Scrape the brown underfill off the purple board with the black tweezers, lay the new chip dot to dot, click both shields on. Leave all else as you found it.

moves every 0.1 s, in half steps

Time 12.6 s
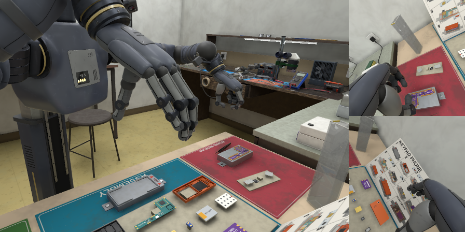C520 R490532326500600500593500464096t515488623i521606624m504606625r487607622l472604602e406529308 L548567441504600497418504557008t517470607i518437608m506457575r491460566l479461560e506528535

L503592551500510500500t500501500i500501500m500500499r499500500
L503592551500510498500t501496498i501505498l500500499
L504592545498508498500t500499501i499496502m500500501r500500501l500500501
L503594539498506498500
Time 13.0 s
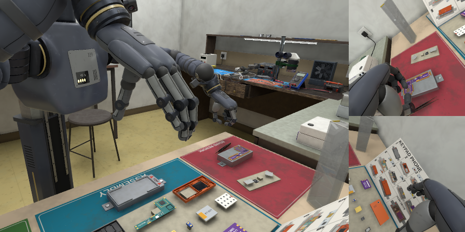C520 R490532326500600500593500464096t515488623i521606624m504606625r487607622l472604602e406529308 L549587452504600497422505563003t518467605i519442606m506457573r490460566l479461559e499534544

L503590527500504498500
L500582512500504500500
L501564504
L500542500e501512494
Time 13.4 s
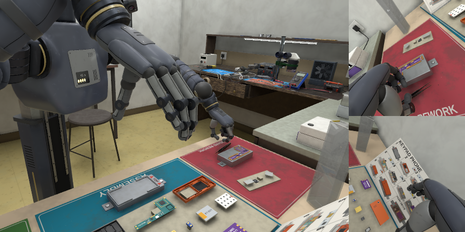C520 R490532326500600500593500464096t515488623i521606624m504606625r487607622l472604602e406529308 L550605456504600496424506565005t518468606i518438608m506457574r490460566l479461560e497540545

L500520498l500500499e503502496
L500506500
hold
hold
hold
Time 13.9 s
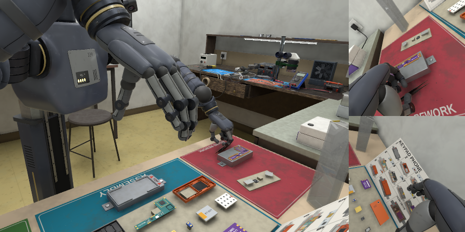C520 R490532326500600500593500464096t515488623i521606624m504606625r487607622l472604602e406529308 L550608456504600496424506565005t518468606i518438608m506457574r490460566l478461559e497541545

L512502516
L528504532498498498500
L540506546
L548510553498498498500
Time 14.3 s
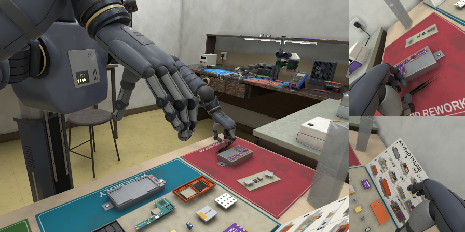C520 R490532326500600500593500464096t515488623i521606624m504606625r487607622l472604602e406529308 L555609462505600496424507564005t518468606i518438608m506457574r490460566l478461559e496540547

L537520543498498498500
L519530525
L509530509
L502522500
